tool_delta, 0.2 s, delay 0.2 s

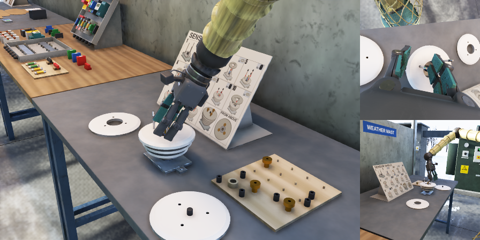R -39 417 838, -52 85 4, -9 -10 99, 53. Camera 555, 0 43 90, 100 0 0

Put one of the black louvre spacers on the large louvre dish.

R502498455499493509471
